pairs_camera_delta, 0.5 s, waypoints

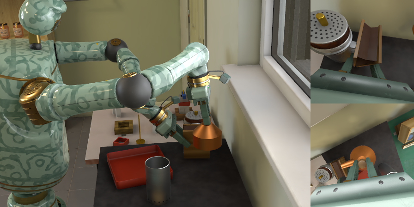R 164 49 1504, 22 91 36, -16 39 -90, 23. L 113 133 1701, 74 64 23, -7 41 -91, 44. Base. Camera 885, -5 -92 -40

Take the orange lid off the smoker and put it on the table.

R: position x=+13 y=+122 z=-78 rotation rx=+0.1 ry=+2.9 rz=+1.8 grip=-23 | L: position x=+0 y=+0 z=+0 rotation rx=+0.0 ry=+0.1 rz=+0.1 grip=-10 | base forward=+0 left=+0 turn_left=+0.0
